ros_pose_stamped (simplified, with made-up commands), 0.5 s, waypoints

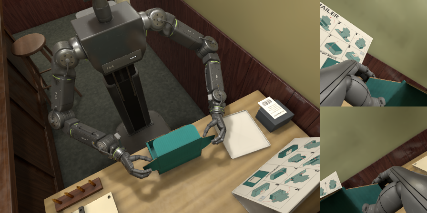R 570 -109 1020, 45 87 -21, 90 -44 9, 30, tips 13 18 104, 17 60 105, 3 60 105, -10 61 102, -23 63 92. L 594 163 1020, 27 -94 -21, -96 -26 -9, 30, tips 13 -18 104, 17 -60 105, 3 -61 105, -10 -61 102, -23 -63 92. Base. Camera 887 -135 1818, -55 20 -81, 47 88 -10
right_pose: {position: {x: 0.5704, y: -0.1087, z: 1.0195}, orientation: {x: -0.644, y: -0.435, z: -0.552, w: 0.304}}
right_gripper: {position: 0.0298}
right_thumb: {thumb_x: 0.0126, thumb_y: 0.0180, thumb_z: 0.1040}
right_index: {index_x: 0.0174, index_y: 0.0603, index_z: 0.1053}
right_middle: {middle_x: 0.0035, middle_y: 0.0604, middle_z: 0.1050}
right_ring: {ring_x: -0.0102, ring_y: 0.0607, ring_z: 0.1019}
right_little: {little_x: -0.0228, little_y: 0.0628, little_z: 0.0916}
left_pose: {position: {x: 0.5937, y: 0.1635, z: 1.0197}, orientation: {x: 0.600, y: -0.495, z: 0.520, w: 0.354}}
left_gripper: {position: 0.0299}
left_thumb: {thumb_x: 0.0128, thumb_y: -0.0178, thumb_z: 0.1043}
left_index: {index_x: 0.0174, index_y: -0.0601, index_z: 0.1049}
left_middle: {middle_x: 0.0035, middle_y: -0.0607, middle_z: 0.1046}
left_ring: {ring_x: -0.0103, ring_y: -0.0610, ring_z: 0.1022}
left_little: {little_x: -0.0232, little_y: -0.0626, little_z: 0.0920}
base: {forward: 0.0000, left: 0.0000, turn_left: 0.000}

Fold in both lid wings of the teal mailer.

right_pose: {position: {x: 0.5712, y: -0.1089, z: 1.0199}, orientation: {x: -0.644, y: -0.434, z: -0.551, w: 0.305}}
right_gripper: {position: 0.0183}
right_thumb: {thumb_x: 0.0127, thumb_y: 0.0232, thumb_z: 0.1040}
right_index: {index_x: 0.0174, index_y: 0.0522, index_z: 0.1053}
right_middle: {middle_x: 0.0035, middle_y: 0.0531, middle_z: 0.1050}
right_ring: {ring_x: -0.0102, ring_y: 0.0544, ring_z: 0.1019}
right_little: {little_x: -0.0228, little_y: 0.0546, little_z: 0.0916}
left_gripper: {position: 0.0192}
left_thumb: {thumb_x: 0.0128, thumb_y: -0.0244, thumb_z: 0.1043}
left_index: {index_x: 0.0174, index_y: -0.0552, index_z: 0.1049}
left_middle: {middle_x: 0.0035, middle_y: -0.0543, middle_z: 0.1047}
left_ring: {ring_x: -0.0103, ring_y: -0.0528, ring_z: 0.1022}
left_little: {little_x: -0.0232, little_y: -0.0552, little_z: 0.0920}
base: {forward: 0.0003, left: -0.0004, turn_left: 0.000}
